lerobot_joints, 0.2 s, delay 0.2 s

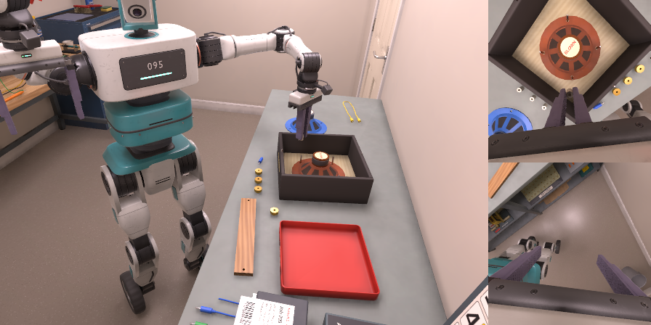R joints -2 120 36 116 -47 103 -139, 298 -326 360, 0 0 -100, 0 -100 0, 128. L joints 106 86 -104 114 -89 90 -142, 369 426 127, 1 0 -100, 18 -98 0, 15. Torso joints 400. Base. Camera 1123 -366 717, -68 49 -55, 57 82 2
{"right_j1.pos": -1.6, "right_j2.pos": 119.5, "right_j3.pos": 36.3, "right_j4.pos": 115.9, "right_j5.pos": -47.4, "right_j6.pos": 103.2, "right_j7.pos": -138.5, "right_grip.pos": 100, "left_j1.pos": 105.6, "left_j2.pos": 85.9, "left_j3.pos": -104.3, "left_j4.pos": 114.1, "left_j5.pos": -88.9, "left_j6.pos": 90.2, "left_j7.pos": -141.7, "left_grip.pos": 12, "t1.pos": 400.3, "forward.pos": 0.0, "left.pos": 0.0, "turn_left.pos": 0.0}

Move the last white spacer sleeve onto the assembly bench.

{"right_j1.pos": -1.6, "right_j2.pos": 119.4, "right_j3.pos": 36.3, "right_j4.pos": 116.2, "right_j5.pos": -47.6, "right_j6.pos": 103.0, "right_j7.pos": -138.4, "right_grip.pos": 100, "left_j1.pos": 110.0, "left_j2.pos": 107.6, "left_j3.pos": -103.5, "left_j4.pos": 126.3, "left_j5.pos": -91.8, "left_j6.pos": 98.0, "left_j7.pos": -136.7, "left_grip.pos": 10, "t1.pos": 401.8, "forward.pos": -0.3, "left.pos": 0.0, "turn_left.pos": 0.0}
